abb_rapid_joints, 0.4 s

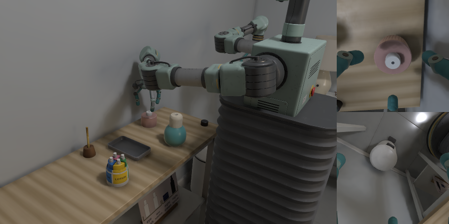R joints 87 9 76 105 42 132 -71, 326 -561 228, 0 0 -100, 0 100 0, 142, tips 0 -82 147, 71 41 147, -71 41 147. L joints 79 8 -80 61 -141 112 39, 599 37 109, 0 0 -100, 91 41 0, 94, tips 0 55 146, 48 -28 146, -48 -28 146. Torso joints 367. Base. Camera -203 1010 657, 52 -74 -42, -81 -59 4
T_ROB_R: MoveAbsJ [86.6,8.6,76.3,104.7,41.7,132.2,-71.3], vmax, fine, tool0;
T_ROB_R: g_MoveTo 142.1;
T_ROB_R: Set_thumb [0.0,-81.8,146.7];
T_ROB_R: Set_index [70.7,40.8,146.7];
T_ROB_R: Set_middle [-70.7,40.8,146.7];
T_ROB_L: MoveAbsJ [78.9,8.2,-79.8,61.5,-140.7,112.4,39.4], vmax, fine, tool0;
T_ROB_L: g_MoveTo 94.4;
T_ROB_L: Set_thumb [0.0,55.3,146.4];
T_ROB_L: Set_index [47.7,-27.6,146.3];
T_ROB_L: Set_middle [-47.7,-27.7,146.4];
Set_torso [366.7];
Set_base [0.0,0.0,0.0];

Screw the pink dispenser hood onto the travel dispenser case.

T_ROB_R: MoveAbsJ [86.6,8.6,76.3,104.8,41.7,132.2,-71.3], vmax, fine, tool0;
T_ROB_L: MoveAbsJ [76.7,7.8,-78.8,60.5,-142.4,111.5,45.6], vmax, fine, tool0;
T_ROB_L: g_MoveTo 94.7;
T_ROB_L: Set_thumb [0.0,55.5,146.3];
T_ROB_L: Set_index [48.0,-27.8,146.3];
T_ROB_L: Set_middle [-48.4,-27.9,146.2];
Set_base [0.0,0.1,0.0];
